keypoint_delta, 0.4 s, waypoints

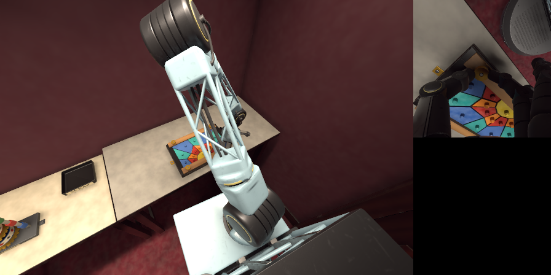R 133 789 555, 0 100 2, -24 2 -97, 22, tips 0 -25 175, 30 98 175, 0 20 177, -30 98 175. Base. Head -24 52. Camera 1705, 0 79 62, 100 0 0

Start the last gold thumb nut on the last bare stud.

R502491502481501503514501492t500497500i500500500m500501500r500500500 B500500500
